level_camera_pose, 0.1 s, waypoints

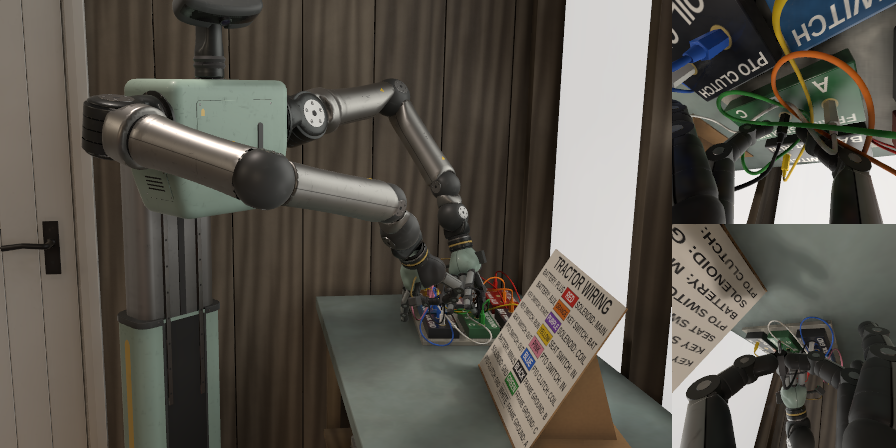R 226 458 1504, 43 77 47, -89 27 38, 5, tips 0 -15 128, 23 82 143, 0 8 131, -23 82 143. L 350 540 1739, 24 92 -32, 57 13 81, 24, tips 0 22 145, 23 -100 131, 0 -19 146, -23 -102 130. Base. Camera 606, 0 19 98, 100 -1 0
R557615626543577547411527538005t500500500i500500500m500500500r500500500 L588635685524592468557513581024t500500500i500500500m500500500r500500500 B500500500

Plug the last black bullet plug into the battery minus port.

R557615626543577547411527537000t500504498m500496498r500500501 L588635685524592468556513581026t500502500i500498498m500499500r500499499
